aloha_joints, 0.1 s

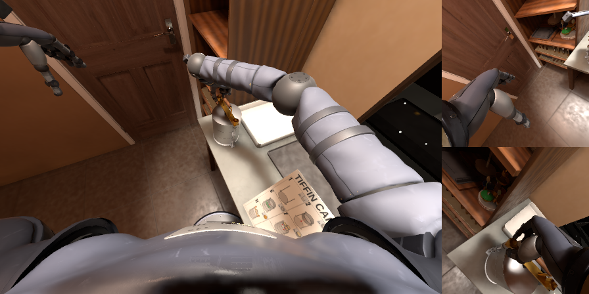R joints 83 -6 -96 48 53 -91 106, 667 1 1009, 0 0 -100, 66 -75 0, 16, tips 17 25 125, 15 67 126, 6 45 69, -10 42 62, -22 41 55. L joints 62 77 -29 113 78 -91 28, 480 401 1242, 0 0 -100, -100 0 0, 96, tips 15 12 123, 21 -106 124, 4 -106 125, -13 -107 122, -28 -104 102. Torso joints 789. Base. Camera 117 0 1484, 51 0 -86, 0 -100 0
[1.084, 1.352, -0.514, 1.963, 1.363, -1.587, 0.493, 1.00, 0.015, 0.012, 0.123, 0.021, -0.106, 0.124, 0.004, -0.106, 0.125, -0.013, -0.107, 0.122, -0.028, -0.104, 0.102, 1.457, -0.107, -1.680, 0.843, 0.928, -1.592, 1.854, 0.16, 0.017, 0.025, 0.125, 0.015, 0.067, 0.126, 0.006, 0.045, 0.069, -0.010, 0.042, 0.062, -0.022, 0.041, 0.055, 0.789, 0.000, 0.000, 0.000]

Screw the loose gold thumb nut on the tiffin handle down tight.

[1.084, 1.352, -0.514, 1.964, 1.363, -1.587, 0.493, 1.00, 0.015, 0.012, 0.123, 0.021, -0.106, 0.124, 0.004, -0.106, 0.125, -0.013, -0.107, 0.122, -0.028, -0.104, 0.102, 1.457, -0.107, -1.679, 0.842, 0.928, -1.593, 1.854, 0.15, 0.004, 0.027, 0.125, 0.026, 0.066, 0.126, 0.006, 0.045, 0.069, -0.010, 0.042, 0.062, -0.022, 0.041, 0.056, 0.789, 0.000, 0.000, 0.000]
